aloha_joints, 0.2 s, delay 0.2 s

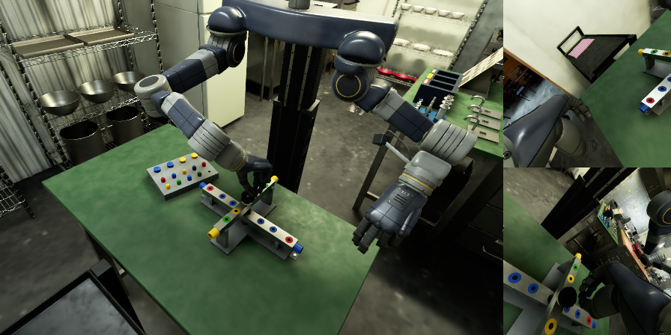R joints 5 77 -80 68 116 -91 -107, 391 83 1001, 3 25 -97, -97 25 4, 5, tips 16 36 124, 24 56 125, 6 55 125, -10 43 56, -22 42 51. L joints 87 68 -67 104 80 -80 -11, 442 378 1059, 0 -1 -100, -94 35 -1, 37, tips 15 -21 125, 23 -72 125, 6 -73 125, -10 -40 66, -21 -39 60. Torso joints 625. Base. Camera 881 301 1527, -69 -33 -64, -48 88 6
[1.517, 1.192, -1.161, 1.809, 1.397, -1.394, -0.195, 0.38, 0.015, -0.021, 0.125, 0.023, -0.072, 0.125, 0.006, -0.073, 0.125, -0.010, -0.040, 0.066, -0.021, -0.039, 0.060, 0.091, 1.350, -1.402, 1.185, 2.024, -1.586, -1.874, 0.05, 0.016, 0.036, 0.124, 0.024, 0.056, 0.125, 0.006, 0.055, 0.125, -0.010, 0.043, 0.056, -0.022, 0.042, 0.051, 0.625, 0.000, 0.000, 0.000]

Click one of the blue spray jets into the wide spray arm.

[1.518, 1.189, -1.163, 1.812, 1.394, -1.392, -0.194, 0.38, 0.015, -0.020, 0.124, 0.023, -0.072, 0.125, 0.006, -0.073, 0.125, -0.010, -0.040, 0.065, -0.021, -0.039, 0.060, -0.039, 1.278, -1.430, 0.975, 1.977, -1.568, -2.089, 0.00, 0.018, 0.057, 0.116, 0.021, 0.045, 0.120, 0.006, 0.046, 0.121, -0.011, 0.042, 0.056, -0.022, 0.042, 0.051, 0.626, 0.000, 0.000, 0.000]
